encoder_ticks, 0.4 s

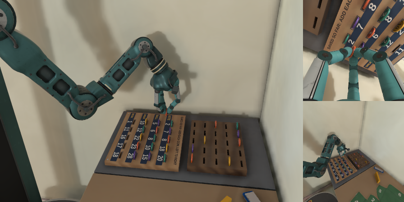R joints -55 25 100 -27 -93 -145, 390 350 82, 2 1 -100, -98 -18 -2, 1, tips 0 -12 152, 7 4 150, -6 4 151. Torso joints 523. Base. Camera 679 -511 628, -32 81 -49, 94 35 -4
1425,2335,3187,1740,990,396,1,0,-12,152,7,4,150,-6,4,151,523,0,0,2048

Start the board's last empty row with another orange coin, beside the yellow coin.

1291,2227,3355,1666,885,457,0,0,5,143,-4,-5,142,6,-6,142,523,0,0,2048
